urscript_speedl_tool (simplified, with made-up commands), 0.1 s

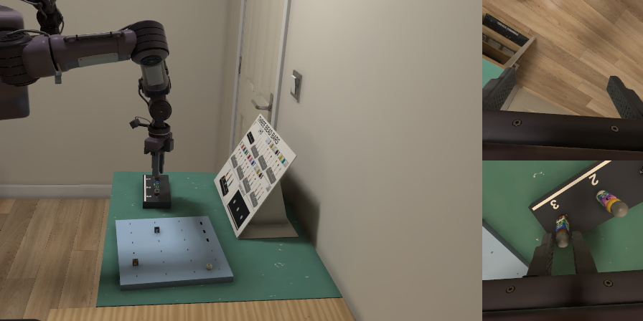R -212 647 1526, 0 100 0, 28 0 96, 22. L -644 445 1842, 0 100 0, -61 0 79, 110. Base. Camera 764, 3 36 93, 100 -8 0

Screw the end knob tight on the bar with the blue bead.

right: speedl(in_tool([0.004, 0.001, -0.003, 0.00, -0.01, -0.08]), a=5)
right: rq_move(204)
left: speedl(in_tool([0.000, 0.000, 0.000, 0.00, 0.00, 0.00]), a=5)
left: rq_move(0)
set_base([0.000, 0.000, 0.00])
